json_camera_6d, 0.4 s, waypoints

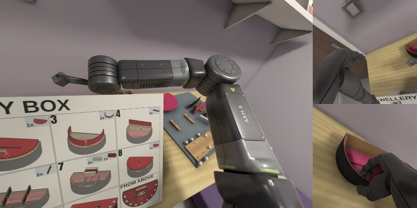R -195 23 437, -19 79 59, -20 -62 76, 22, tips 15 29 125, 24 65 125, 7 65 126, -10 40 66, -21 39 60. L -272 -140 66, -20 79 59, 59 57 -57, 96, tips 15 12 123, 23 -106 124, 6 -106 125, -10 -40 67, -21 -39 60. Base. Head -38 22. Camera 388, 20 -78 -59
{"right": {"position": [-0.195, 0.023, 0.437], "rotation": [-0.961, -0.027, -0.277, -0.201, -0.619, 0.760], "gripper": 0.022, "thumb": [0.015, 0.029, 0.125], "index": [0.024, 0.065, 0.125], "middle": [0.007, 0.065, 0.126], "ring": [-0.010, 0.040, 0.066], "little": [-0.021, 0.039, 0.060]}, "left": {"position": [-0.272, -0.140, 0.066], "rotation": [0.784, -0.235, 0.575, 0.590, 0.573, -0.570], "gripper": 0.096, "thumb": [0.015, 0.012, 0.123], "index": [0.023, -0.106, 0.124], "middle": [0.006, -0.106, 0.125], "ring": [-0.010, -0.040, 0.067], "little": [-0.021, -0.039, 0.060]}, "base": [0.000, 0.000, 0.000], "head": [-0.670, 0.387]}

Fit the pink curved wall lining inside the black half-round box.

{"right": {"position": [-0.196, 0.018, 0.443], "rotation": [-0.961, -0.027, -0.276, -0.201, -0.618, 0.760], "gripper": 0.022, "thumb": [0.015, 0.029, 0.125], "index": [0.024, 0.066, 0.125], "middle": [0.007, 0.065, 0.126], "ring": [-0.010, 0.040, 0.066], "little": [-0.021, 0.039, 0.060]}, "left": {"position": [-0.272, -0.140, 0.066], "rotation": [0.784, -0.235, 0.575, 0.589, 0.574, -0.569], "gripper": 0.096, "thumb": [0.015, 0.012, 0.123], "index": [0.023, -0.106, 0.124], "middle": [0.005, -0.106, 0.125], "ring": [-0.010, -0.040, 0.066], "little": [-0.021, -0.039, 0.060]}, "base": [0.000, 0.000, 0.000], "head": [-0.670, 0.387]}
